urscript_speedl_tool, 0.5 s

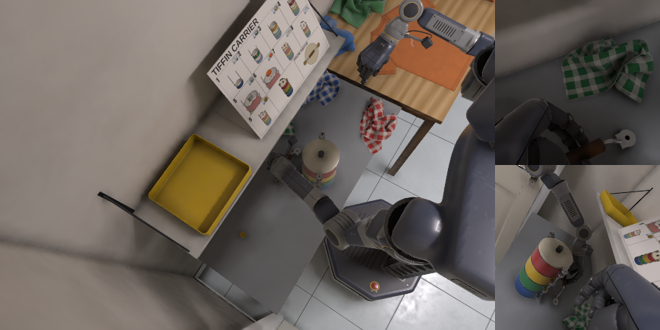R 268 1111 698, -10 99 -9, -75 -14 -65, 24, tips 15 20 124, 15 74 125, 6 44 74, -10 40 66, -22 39 60. L -25 1407 523, 45 88 16, 79 -30 -54, 12, tips 15 -33 124, 23 -61 125, 6 -59 125, -9 -41 57, -21 -41 52. Base. Camera 1484, -12 93 34, 99 13 0

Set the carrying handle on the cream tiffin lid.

speedl(in_tool([0.000, 0.001, 0.000, 0.00, 0.00, 0.00]), a=5) # right
rq_move(189) # right
set_thumb([0.000, 0.000, 0.000]) # right
set_index([0.000, 0.000, 0.000]) # right
set_middle([0.000, 0.000, 0.000]) # right
set_ring([0.000, 0.000, 0.000]) # right
set_little([0.000, 0.000, 0.000]) # right
speedl(in_tool([-0.177, 0.021, -0.070, 0.03, 0.02, -0.06]), a=5) # left
rq_move(255) # left
set_thumb([0.000, 0.000, 0.000]) # left
set_index([0.000, 0.000, 0.000]) # left
set_middle([-0.001, -0.002, 0.000]) # left
set_ring([-0.002, -0.002, -0.002]) # left
set_little([-0.001, -0.002, -0.001]) # left
set_base([0.000, 0.000, 0.000])
